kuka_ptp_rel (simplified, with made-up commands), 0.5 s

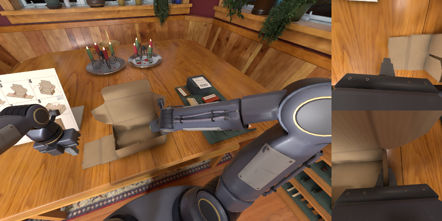R joints -14 10 17 127 -62 37 70, 417 -103 796, 55 4 -83, 7 -100 0, 9. L joints -29 1 -26 110 -20 68 7, 368 258 829, 5 -3 -100, -4 -100 3, 0. Torso joints 284. Base. Head -17 46. Camera 47 -23 1299, 66 -20 -72, -29 -96 0

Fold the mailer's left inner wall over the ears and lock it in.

R: GRIP(4.2)
L: PTP_REL {A1 1.71, A2 2.91, A3 -1.48, A4 -0.17, A5 0.43, A6 -1.35, A7 1.97}
